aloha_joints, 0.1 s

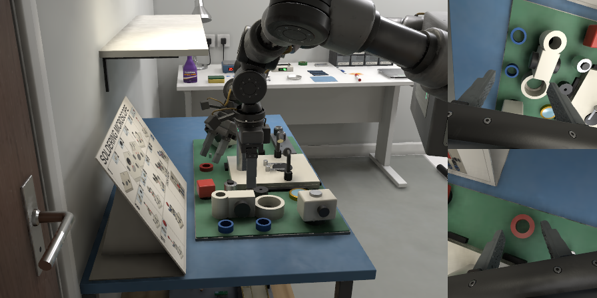R joints 96 12 -124 73 -30 6 109, 687 -54 831, 33 38 -86, 76 -65 0, 57. L joints 117 29 -126 110 -61 15 8, 505 234 922, 0 0 -100, 34 -94 0, 81. Torso joints 679. Camera 304 1162 1360, 25 -89 -37, -96 -27 -1
[2.040, 0.497, -2.192, 1.917, -1.073, 0.264, 0.132, 0.74, 1.668, 0.210, -2.164, 1.279, -0.528, 0.097, 1.902, 0.51, 0.679]

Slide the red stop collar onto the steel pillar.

[2.040, 0.497, -2.192, 1.917, -1.073, 0.264, 0.132, 0.74, 1.628, 0.175, -2.167, 1.208, -0.517, 0.111, 1.884, 0.51, 0.679]
